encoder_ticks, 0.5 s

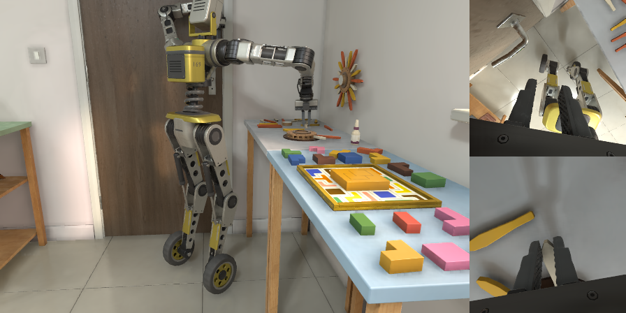R joints 76 71 -99 101 -103 63 3, 423 -368 876, 12 1 -99, 51 -86 5, 15. L joints -13 139 50 103 -36 99 -134, 320 210 1300, 0 0 -100, 0 -100 0, 28. Torso joints 465. Base. Camera -1053 -1295 1145, 69 68 -26, 70 -71 0
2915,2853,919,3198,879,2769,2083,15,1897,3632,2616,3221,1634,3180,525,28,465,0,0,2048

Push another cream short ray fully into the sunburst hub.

2886,2837,908,3205,851,2742,2129,0,1898,3632,2616,3221,1634,3180,526,28,465,0,0,2048
